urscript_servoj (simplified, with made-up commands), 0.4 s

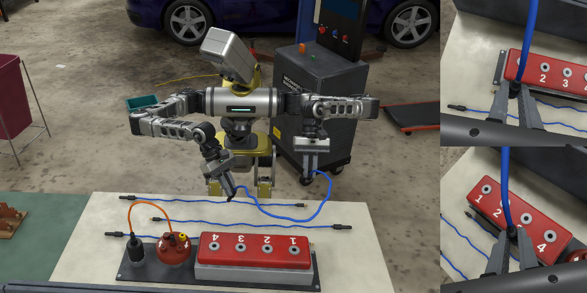R joints 101 30 -84 90 92 -68 14, 538 -23 322, 37 43 -82, 76 -66 -1, 13. L joints 114 56 -88 110 85 -88 54, 489 231 359, 52 -1 -85, -1 -100 1, 14. Torso joints 403. Base. Camera 1490 17 1185, -81 -6 -58, -6 100 -2
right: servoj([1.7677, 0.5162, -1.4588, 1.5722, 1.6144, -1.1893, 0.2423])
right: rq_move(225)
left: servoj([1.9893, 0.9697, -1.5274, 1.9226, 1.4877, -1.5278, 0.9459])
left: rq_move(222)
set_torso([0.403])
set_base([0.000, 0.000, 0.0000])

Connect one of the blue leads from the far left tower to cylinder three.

right: servoj([1.5827, 0.4956, -1.5347, 1.4825, 1.4840, -0.9789, 0.1544])
right: rq_move(255)
left: servoj([1.8381, 0.8324, -1.6378, 1.6780, 1.4259, -1.3711, 0.8500])
left: rq_move(254)
set_base([0.000, 0.000, -0.0002])
